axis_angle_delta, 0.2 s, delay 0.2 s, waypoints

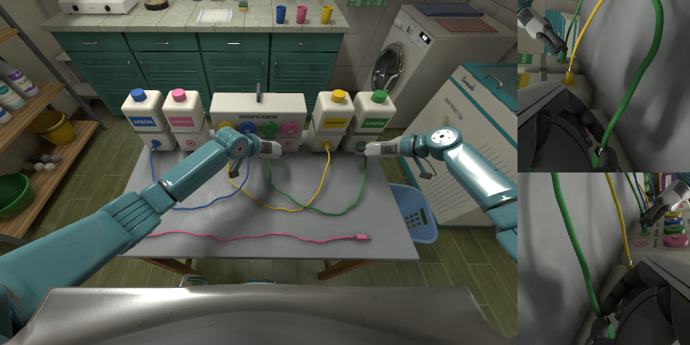R 559 -368 43, 60 -1 -80, 1 100 0, 0, tips 18 36 106, 19 57 108, 7 44 74. L 563 -36 41, 60 -1 -80, 1 100 0, 1, tips 18 -34 107, 18 -57 108, 7 -44 74. Base. Head 0 56. Camera 115 0 579, 56 0 -83, 0 -100 0

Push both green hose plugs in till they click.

right position: -0.1 0.0 0.0; rotation: 0.15 0.33 0.93 0.3; gripper: 0.1; thumb: 0.1 1.2 -0.7; index: 0.3 -1.4 -0.8; middle: 0.0 0.0 -0.3
left position: -0.1 0.0 0.0; rotation: -0.63 0.72 0.29 0.2; gripper: 0.0; thumb: 0.1 -1.3 -0.8; index: 0.3 1.3 -0.9; middle: 0.0 0.0 -0.5
base: 0.0 0.0 0.0
